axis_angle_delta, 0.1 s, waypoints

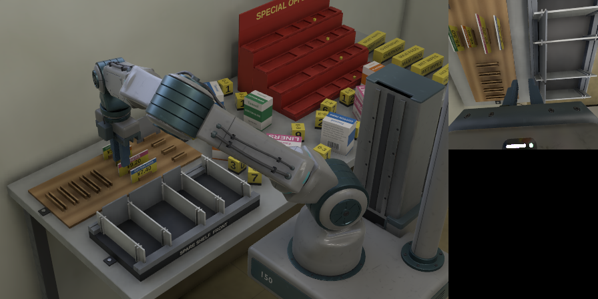R 220 -494 146, 0 0 -100, 1 100 0, 20. Base. Camera 965 611 1115, -57 -58 -58, -72 70 0

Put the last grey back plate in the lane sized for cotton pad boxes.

position: -2.6 -2.1 0.3; rotation: -0.64 -0.73 0.22 0.5
base: 0.0 0.0 0.0
